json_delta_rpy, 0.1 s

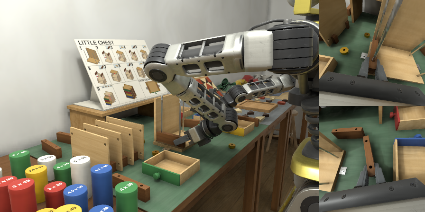R 462 -208 20, 66 19 -73, 28 -96 0, 17. L 411 65 35, 85 1 -53, 1 -100 -1, 17. Base. Camera -81 825 383, 59 -77 -23, -79 -61 0

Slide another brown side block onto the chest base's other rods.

{"right": {"grip": 0.00}, "left": {"position": {"x": -0.3, "y": -0.3, "z": -1.4}, "rotation": {"roll": 0.1, "pitch": 0.0, "yaw": 0.1}, "grip": 0.31}}
